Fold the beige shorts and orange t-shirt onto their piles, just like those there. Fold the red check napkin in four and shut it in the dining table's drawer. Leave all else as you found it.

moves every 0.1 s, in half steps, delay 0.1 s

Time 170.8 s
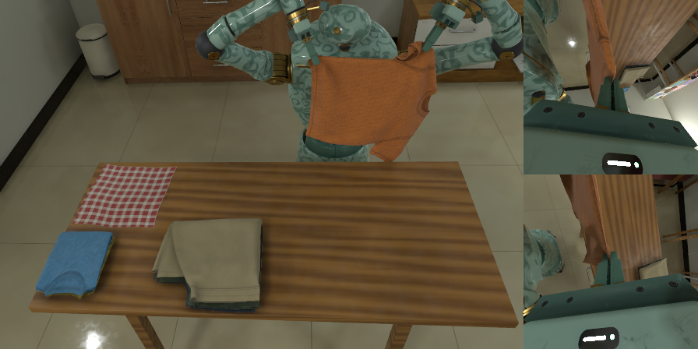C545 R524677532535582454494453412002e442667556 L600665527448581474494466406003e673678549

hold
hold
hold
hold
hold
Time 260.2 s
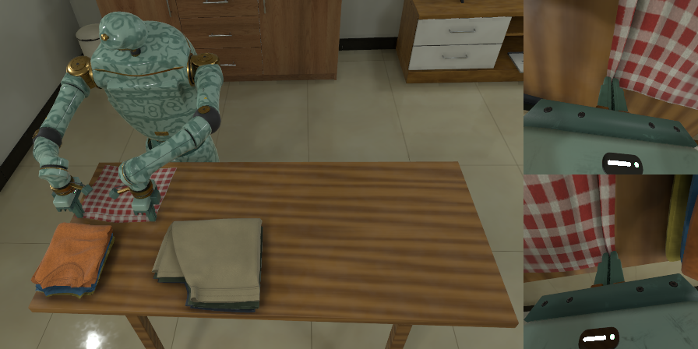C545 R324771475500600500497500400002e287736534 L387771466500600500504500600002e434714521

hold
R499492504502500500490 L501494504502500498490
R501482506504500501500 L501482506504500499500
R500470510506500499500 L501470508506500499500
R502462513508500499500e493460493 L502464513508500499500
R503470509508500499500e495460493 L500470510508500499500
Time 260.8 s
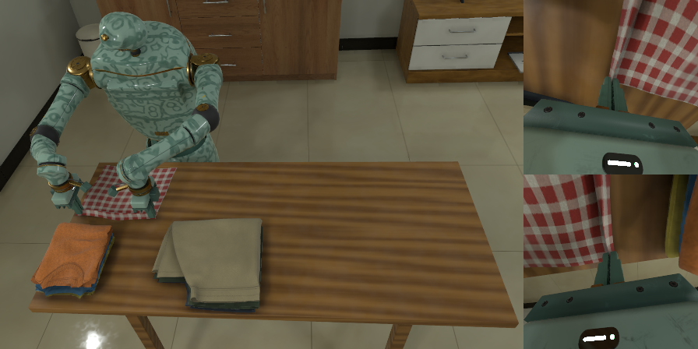C545 R324767476500600504497504400002e286733533 L387766468500600504504496600002e434712521

R501480506e497472495 L501480506
hold
R500496502
hold
hold
R501496504 L499496504
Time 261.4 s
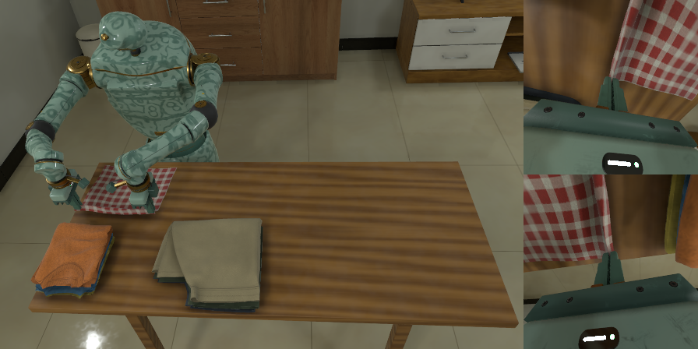C545 R324764477501600507497507400002e285727532 L387763469500600506504494600002e433709521

R502484511 L502484511
R503472519 L505472519
R505460529498500500500e469464505 L505462531
R505454539498500500500e462456508 L507456542498500500500
R508456548496500499500 L508456550494500501500
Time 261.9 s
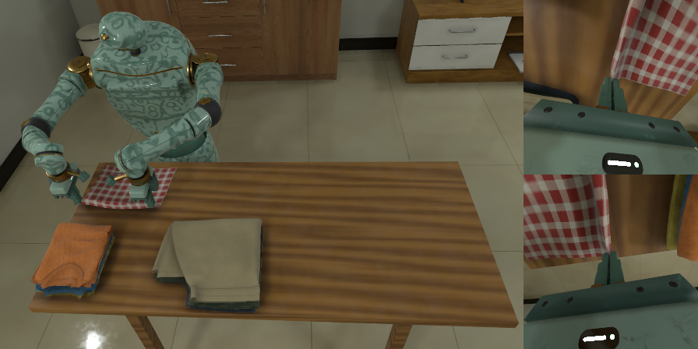C545 R325759481500600505497505400002e281723532 L387758473500600506504494600002e437706522

R509462554492500501500 L509462556492500501500
R508470558487500502500 L508470558490500500500
R510476559487500502500 L508476558487500502500
R510484561488500500500 L510484561486500502500
R512490561486500500500 L510490561486500502500
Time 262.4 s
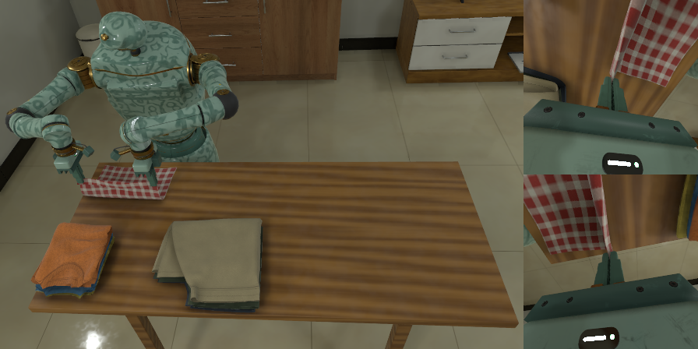C545 R327749495499600496497496400002e270716537 L389749487500600496504504600002e452702526

R510502561486500502500e473504516 L510502561486500502500
R510512561486500502500e480510513 L510512561486500502500
R510520559484500501500e482514513 L508520558484500501500
R509526556484500501500 L507524554484502501500
R507534552486500502500 L507532552486502500500
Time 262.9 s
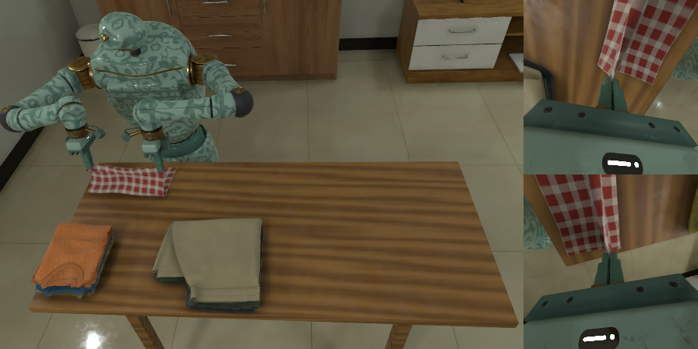C545 R329751511499598480497480402002e263717541 L392750503499598480504520598002e463705530

R508538546486500502500 L508540546486500500500
R506540536487500502500 L506540536487500502500
R505538527490500500500 L503538529489500502500
R505532519494500501500 L503530521494500501500
R502522513496500501500 L502522513496500499500
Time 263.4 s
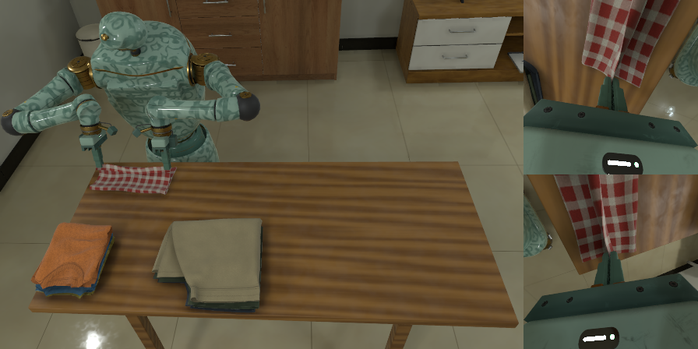C545 R331762523498595468497467405002e261724543 L393762515498594467504533594002e467712532

R501510508 L501510506
R499502504498500500500
hold
hold
R502504502 L502504502
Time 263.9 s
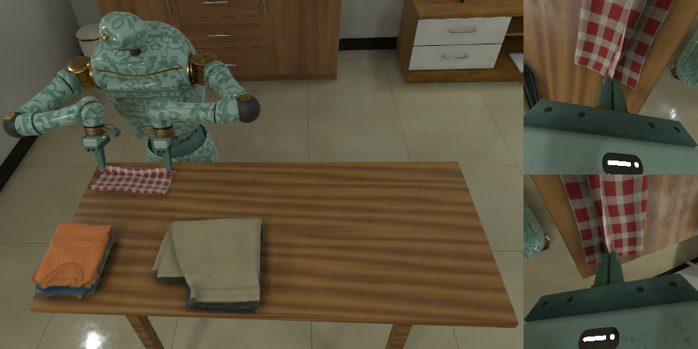C545 R331764525498594466497466406002e261725543 L394764516498594466504534594002e467712532

R501510506502500500500 L503510507502498500500
R501518508504500501500e502520502 L503518509504498501500
R500520510504500501500 L502520511504498501500
R501516508504500499500 L503516509
R501510506 L501508506502500500500
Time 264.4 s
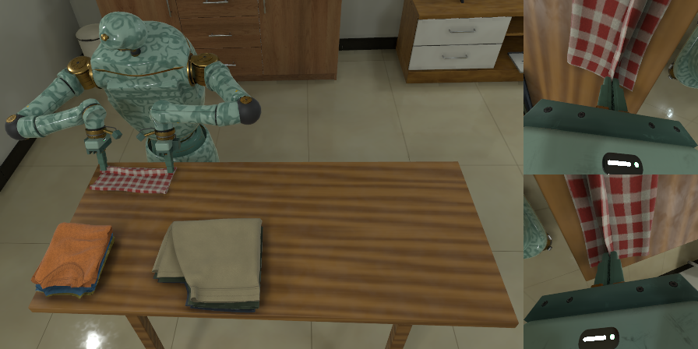C545 R332768526498595468497468405002e261728544 L394767517498595468503532595002e467715532

R499504504
L500500502
hold
hold
R500498502500500500522 L502498502500500500522
hold
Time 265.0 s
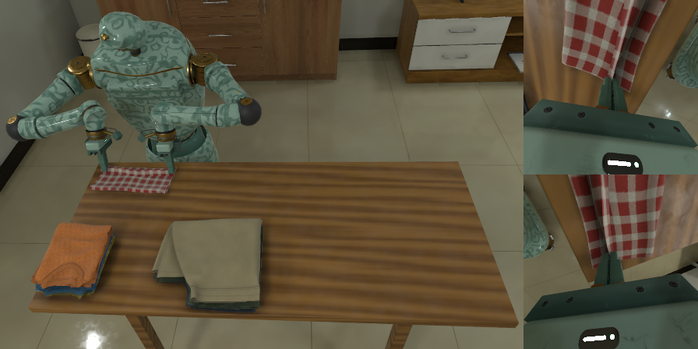C545 R332769527498595469497469405002e261730544 L394769518498595469503531595002e468716532

R501496504 L499496504
L499496504
R499498504
hold
hold
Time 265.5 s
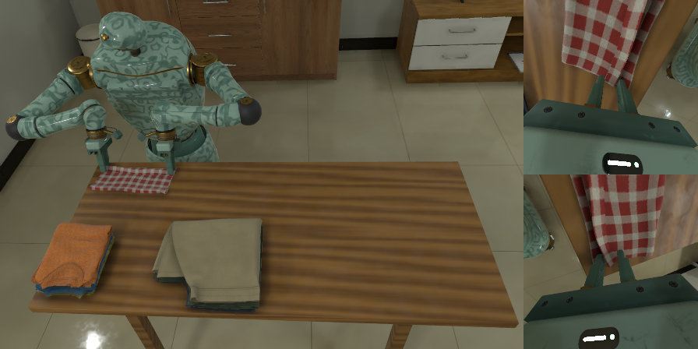C545 R332769527498595469497469405024e261729544 L394768518498595469503531595024e468715532

hold
R501500504508500499500 L501500506508500499500
R501500508516500499500 L503500509516500499500
R500500514525500498500 L502502513525500498500
R501502520531500497500 L503502521531500497500
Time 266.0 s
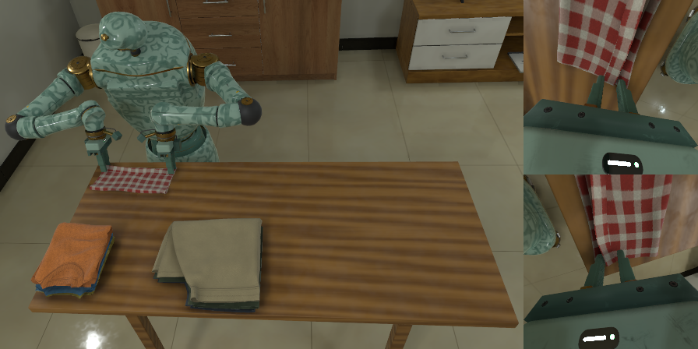C545 R332769529499597478497478403024e261729544 L395769520499597478503522597024e468716532

R503502531533500497500 L503502531533500497500
R503500541533500497500 L505502541531500497500
R504500545525500498500 L506500546525500498500
R504498545516500499500e500502500 L506498546518500499500
R503490539511500498500 L505490539511500498500
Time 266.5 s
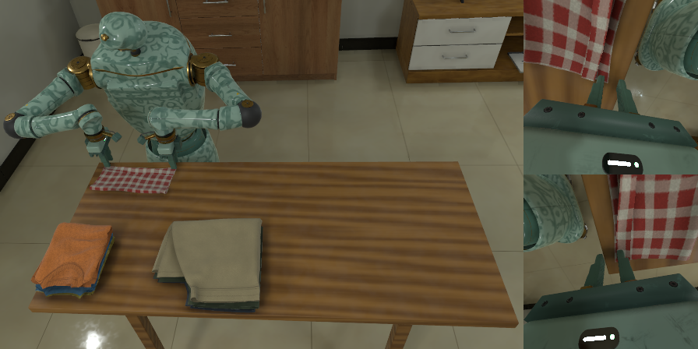C545 R332770540500600506497506400024e261727544 L396769531500600506503494600024e468719532

R503482531506500499500 L503482531506500499500
R501474518 L501474520
R503470509 L502470511
R502474502 L501474504
R500482502 L500482502
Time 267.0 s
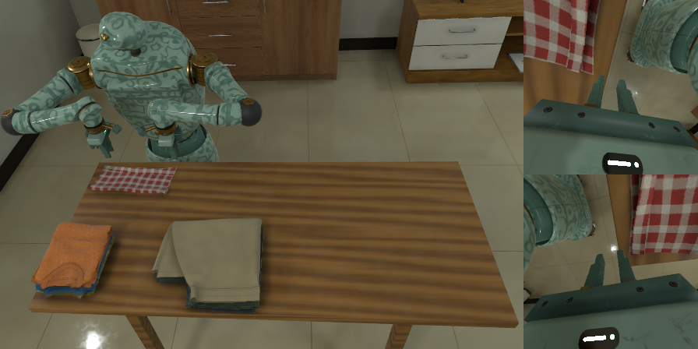C545 R332764544501600508497508400024e261722543 L396763535500600508503492600024e468716532

R500490502
hold
hold
hold
R499500494500500500489 L497498491498500500489
R500500486 L497498481
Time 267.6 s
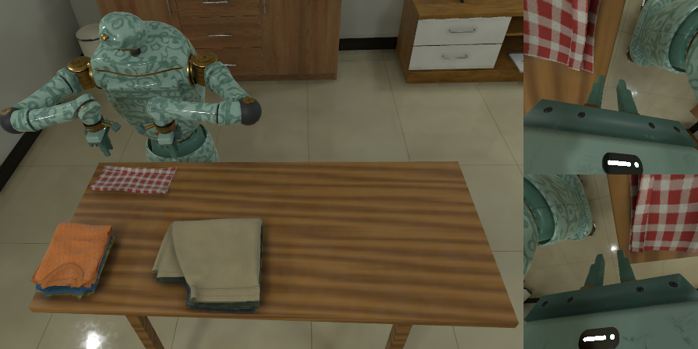C545 R332762543500600509497509400015e261720543 L396762535501600508503492600012e468715532

R500500478498500500500 L495500471498500500500
R501500472496500499500 L494502462
R501502468496500499500 L493502460496498501500
R501504468496500501500 L493504460
R499504467496500501500e507514497 L493506460496500499500
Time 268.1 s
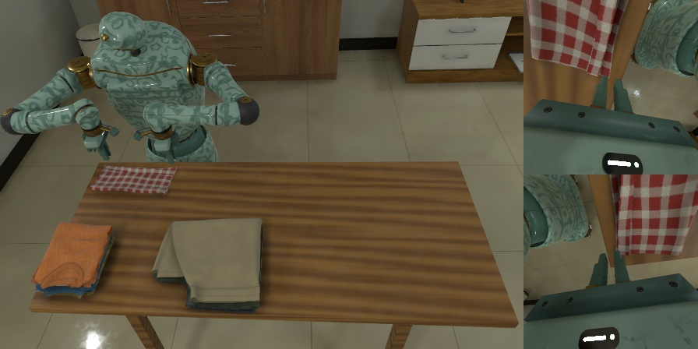C545 R333763536501600507497507400013e261721542 L395762526500600506502494600013e466714531

R500508465 L493508460496500499500
R499516467496500499500 L492514464494500501500
R499520471494500501500 L493520470
R499524482 L495524481
R501526494 L499526494
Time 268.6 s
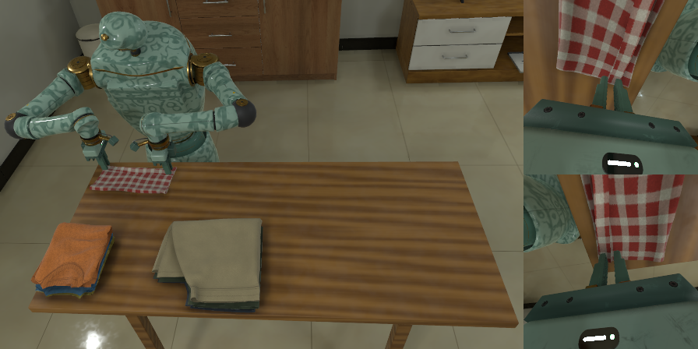C545 R333767528500600503497503400013e263725542 L393766516500600503503497600013e463715530

R500522500 L500522500498500500500
R500514502 L500514502
R500506502 L500506502
R500502502
hold
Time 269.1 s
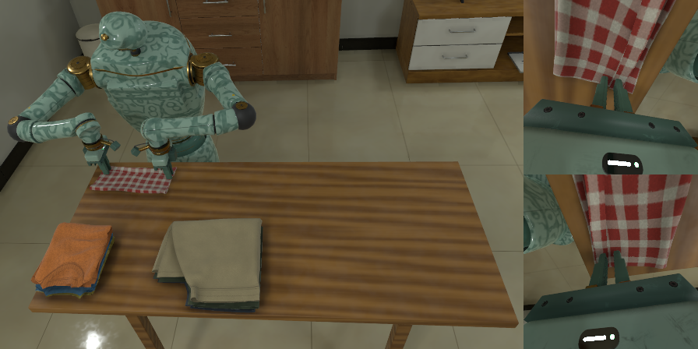C545 R333771527500600503497503400013e263729543 L393771515501600502503498600013e463718530

hold
R500500500500500500511 L501502504500500500511
R500502500 L501502506
L501502506
L501502506
hold
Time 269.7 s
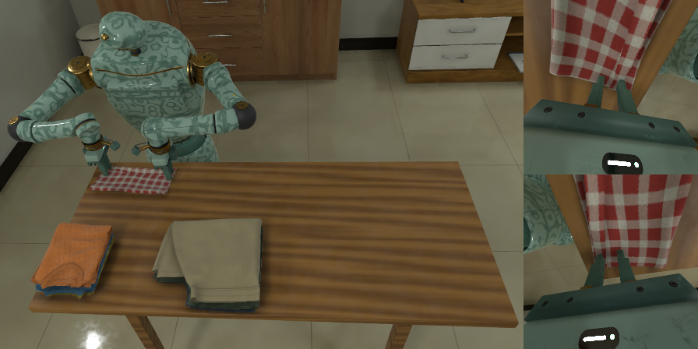C545 R333771527500600503497503400023e263729543 L393771516500600502503498600024e463718530

hold
hold
R500502500500500500512 L501502506502500500511
L501502508
L501502508
L501502508500500500500
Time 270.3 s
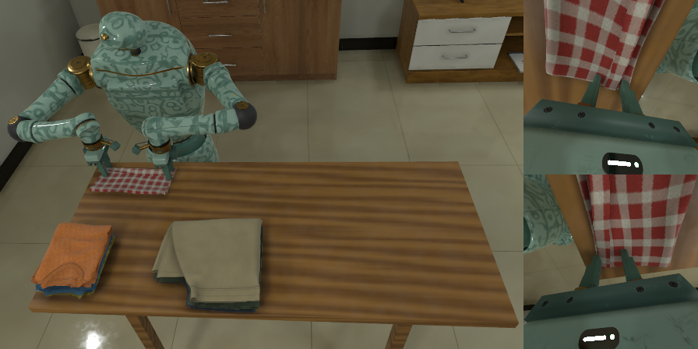C545 R333771527500600503497503400035e263729543 L393771517500600502503498600035e464718530

hold
hold
hold
R500490498 L500490498
R501480496498500500500 L499482496500500500500
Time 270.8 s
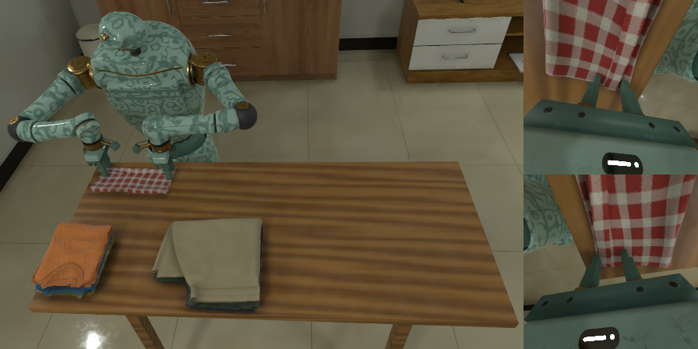C545 R333771527500600502497502400035e263729543 L393771518500600502503498600035e464718530

R500484498 L499484496
hold
hold
hold
R500498498500500500477 L501498496500500500478
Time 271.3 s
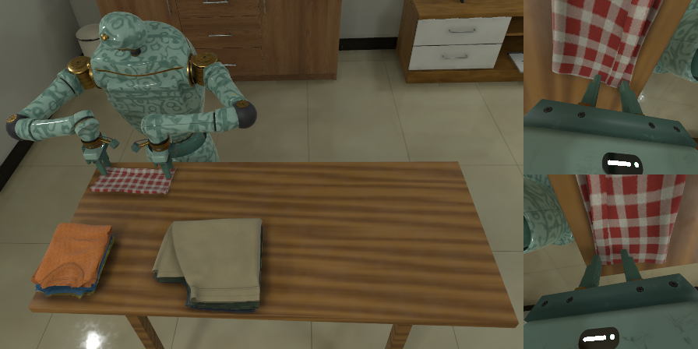C545 R333769526500600502497502400035e263727542 L393768517500600502503498600035e464717530

R499496494 L498496489
R498496489 L496496485498500500500
R498496487498500500500 L497498481
R498500489 L497502481498500500500
R497506491 L498506486
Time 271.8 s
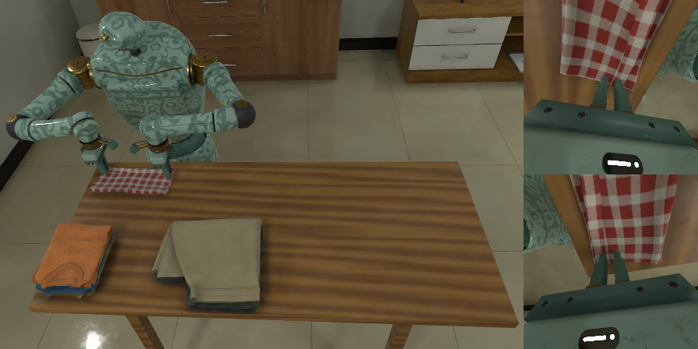C545 R333768524500600501497501400012e264727542 L392768513500600501503499600013e462716529

R499512494 L499512494
R500516498 L500514500
R500514502 L500512500
R500508502 L500508500
hold
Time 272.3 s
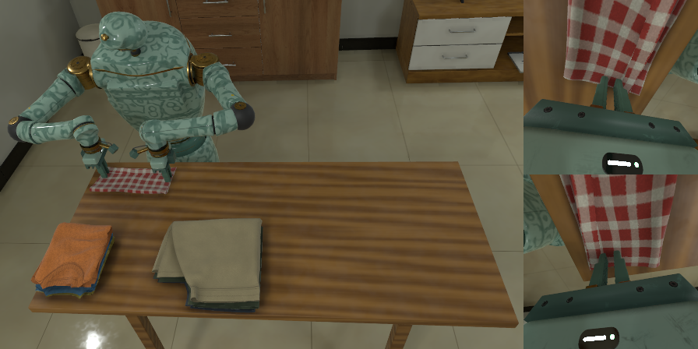C545 R332772523500600501497501400012e264730542 L392771512500600501503499600013e462718529

hold
hold
R499504504500500500512 L499504504500500500512
R501504508e500510502 L501504508
R500504510 L501504508
R501504508 L501504506
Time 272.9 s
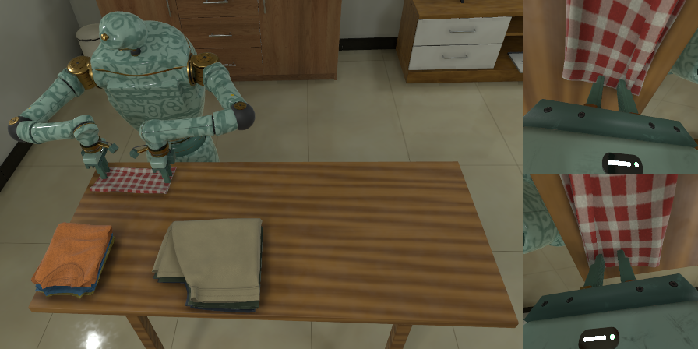C545 R332772523500600500497500400024e264731543 L392771512500600500503500600024e462718529

L501504506500500500500
hold
hold
hold
R501504506500500500513 L501504504500500500512
R501504508 L501504508
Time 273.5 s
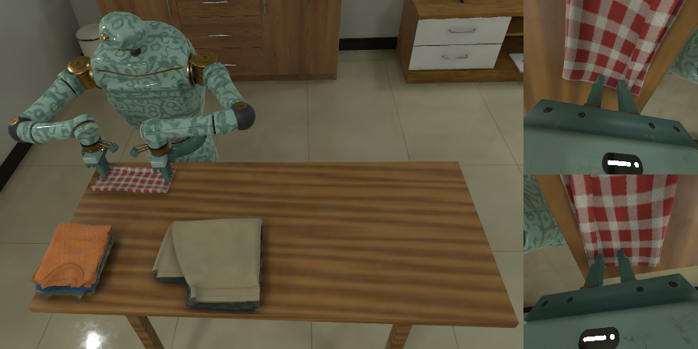C545 R332772524500600501497501400024e263730543 L392771513500600500503500600024e462718529

R500504510 L501504508
R501504508 L501504508
R501504506
hold
L502504502
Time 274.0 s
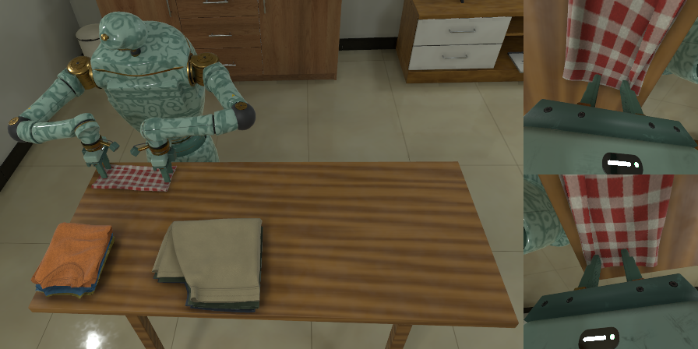C545 R333772525501600500497500400037e263730543 L392771514500600500503500600036e463718529

hold
R500504502500500502512 L502504502500500500513
R499504506 L501504504
R501504508 L503504509
R501504508 L503504509
R501504508 L501504508
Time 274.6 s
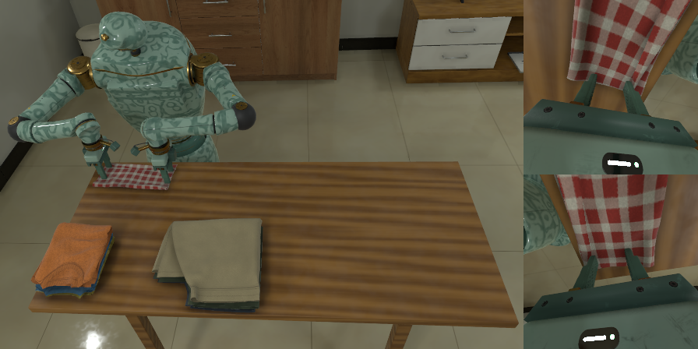C545 R333772526500600500497500400049e263730543 L392771515500600500503500600049e463718529

hold
hold
hold
R500504502502498500500 L502504502504500501500
R500502502504498499500
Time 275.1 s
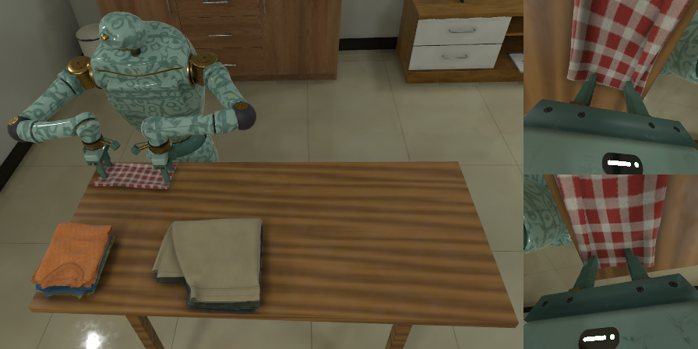C545 R333772527500600501497501400049e263730543 L392771516500600500503500600049e463718530

L502504502502500498500
L500504502502500498500
hold
hold
R500504502502500500515 L502504500502500500515
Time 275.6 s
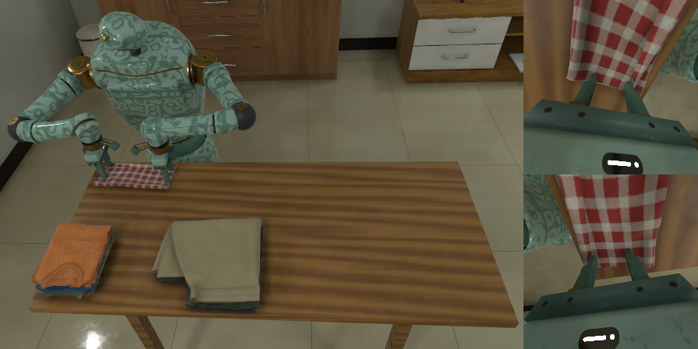C545 R333771527500600502498502400049e263730543 L392771516500600502503498600049e463718529

R500504500 L500504498
R500504498
R500504498 L500504498
R500504498
hold
hold
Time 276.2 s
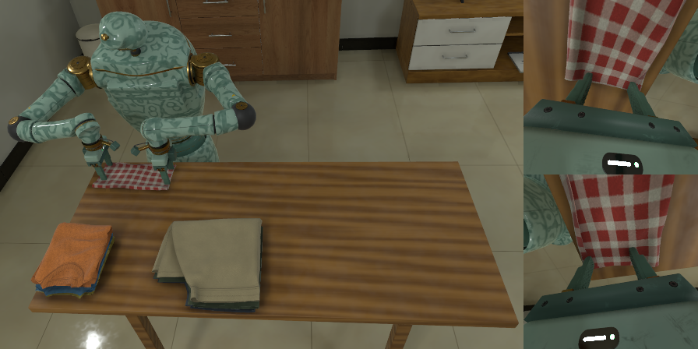C545 R333771526500600502498502400064e263730543 L392771515500600502503498600064e463718529

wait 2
R500504500500500500515 L500504498500500500515
R500504498 L501504496
R498504498502500500500
R498504498 L500504498
R500504498
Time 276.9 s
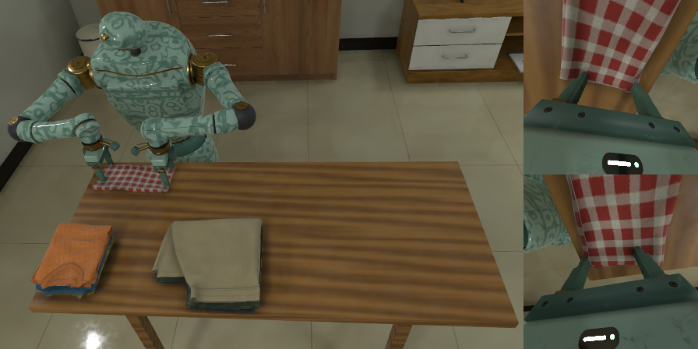C545 R333771526500600502497502400079e263730543 L392771515500600501503499600078e463718529

hold
hold
R500492500 L500492500
R500478500500502500500 L500478500
R500462498498506500500 L496462497498506500500
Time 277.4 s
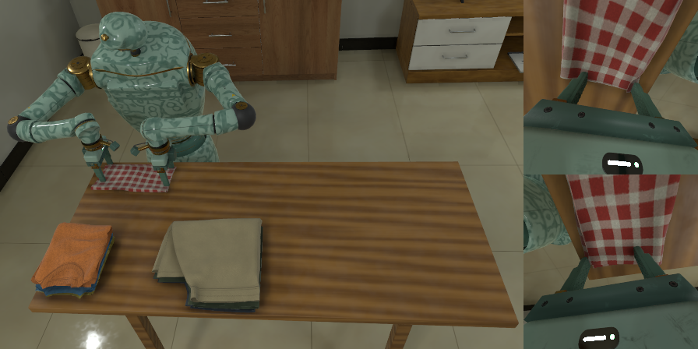C545 R333770526500600502497502400079e263729542 L392770515500600502503498600079e463718529

R500454498498510500500 L490456496496510499500
R500464498498510500500 L491464494498510500500
R500478498 L493480495500506500500
R500490498500502500500 L496490497
L498496500
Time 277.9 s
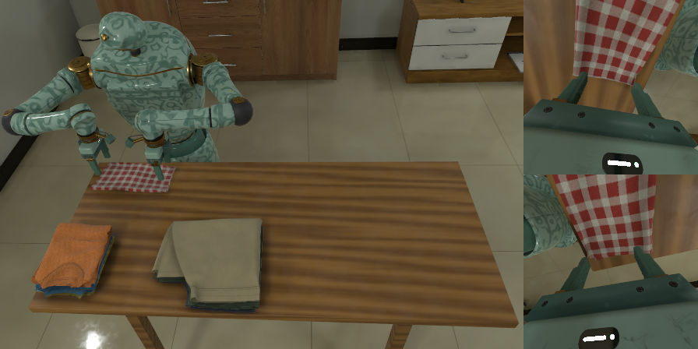C545 R333762525500600500491500400079e263721541 L390761513500600500510500600079e461712528

hold
hold
hold
B500500506
B500500516
B500500527
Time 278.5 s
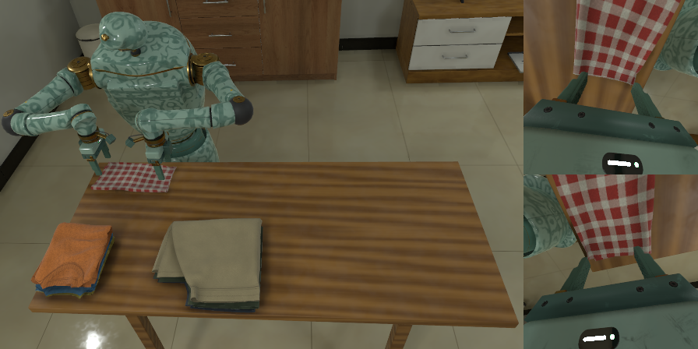C545 R334762524500600500492500400079e264720540 L392761513500600500508500600079e461712529

B500500538
B500500548
B500500557
B500500565
B500500570
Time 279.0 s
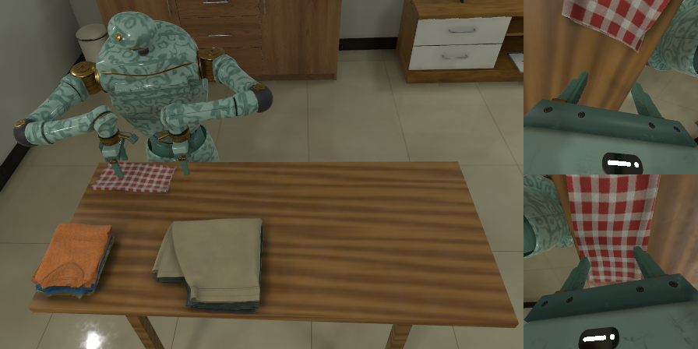C545 R355762520500600500509500400079e281721525 L414761519500600500491500600079e478712545

R500498502 B500500574
B500500577
B500500578
B500500576
B500500573
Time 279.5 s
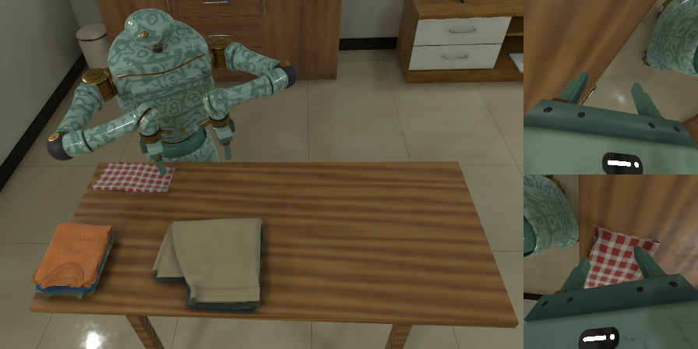C545 R393762521500600500540500408079e325720502 L449761539500600500460500592079e503712587

B500500568
B500500562
B500500554
B500500545
B500500534
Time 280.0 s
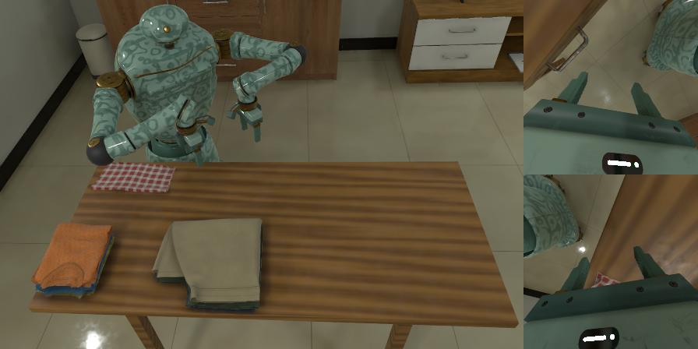C545 R419762530500600500559500420079e356720496 L469761560500600500441500580079e512712618

B500500523
B500500512
hold
hold
L500500500498500500465
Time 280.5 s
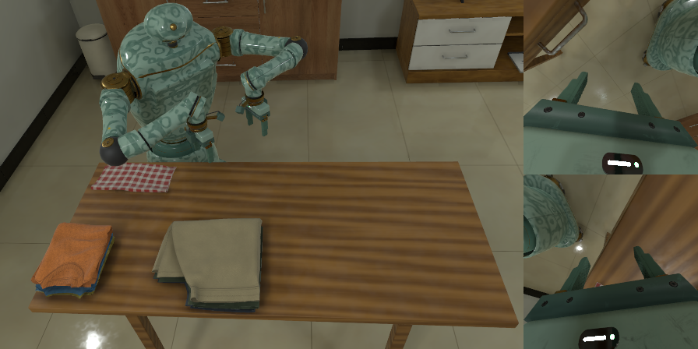C545 R424762532500600500563500422079e363720495 L473761564500600500437500578079e512712624

L502502498492504499500
L507506495486510498500
L510512490478514498500
L512514488470518497500
L512516488468520497500
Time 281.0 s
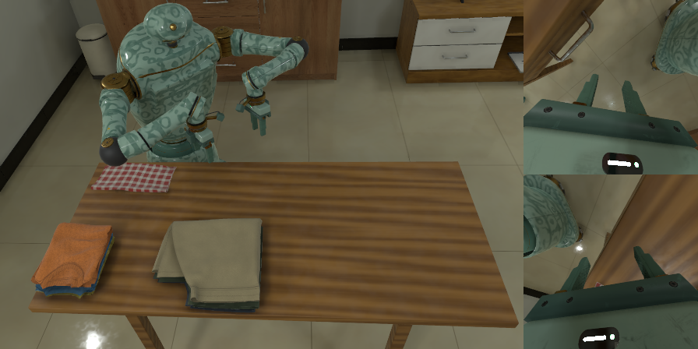C545 R423762532500600500563500422079e362720495 L475763562501599487444511582044e514714628

L512516488468520497500
L513518486468518497500
L512518488468518497500
L510518488468520497500
L508518487468518497500
